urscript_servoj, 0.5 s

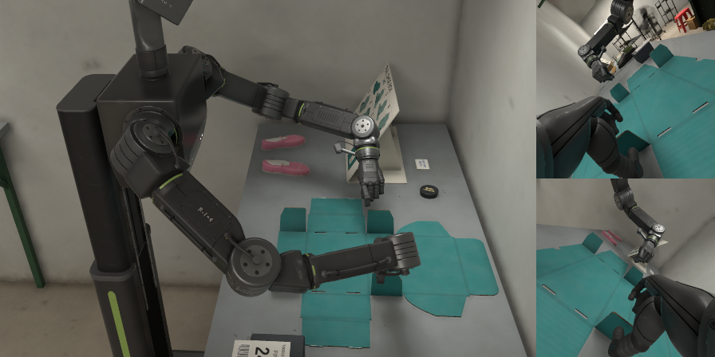R joints 50 31 -52 65 101 -76 -73, 544 -131 98, -9 19 -98, 0 98 19, 30, tips 13 10 91, 13 68 91, 5 37 62, -8 34 55, -18 33 50. L joints 43 39 -51 77 100 -64 -70, 530 147 85, 3 -20 -98, -9 98 -20, 29, tips 13 -10 91, 13 -68 91, 5 -37 62, -8 -34 55, -17 -33 50. Torso joints 832. Base. Camera 435 -1170 990, -10 84 -53, 99 9 -5
servoj([0.8747, 0.5469, -0.9000, 1.1359, 1.7620, -1.3218, -1.2765]) # right
rq_move(161) # right
set_thumb([0.013, 0.010, 0.091]) # right
set_index([0.013, 0.068, 0.091]) # right
set_middle([0.005, 0.037, 0.062]) # right
set_ring([-0.008, 0.034, 0.055]) # right
set_little([-0.018, 0.033, 0.050]) # right
servoj([0.7573, 0.6839, -0.8923, 1.3507, 1.7458, -1.1197, -1.2259]) # left
rq_move(162) # left
set_thumb([0.013, -0.010, 0.091]) # left
set_index([0.013, -0.068, 0.091]) # left
set_middle([0.005, -0.037, 0.062]) # left
set_ring([-0.008, -0.034, 0.055]) # left
set_little([-0.017, -0.033, 0.050]) # left
set_torso([0.832])
set_base([0.000, 0.000, 0.0000])

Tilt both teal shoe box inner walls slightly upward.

servoj([0.7721, 0.8664, -1.0757, 1.3545, 1.9216, -1.1277, -1.4233]) # right
set_index([0.013, 0.067, 0.091]) # right
servoj([0.5648, 0.8967, -0.8437, 1.3715, 1.8484, -1.1680, -1.5122]) # left
rq_move(161) # left
set_middle([0.005, -0.036, 0.062]) # left
set_ring([-0.008, -0.034, 0.056]) # left
set_base([0.000, 0.000, -0.0001])
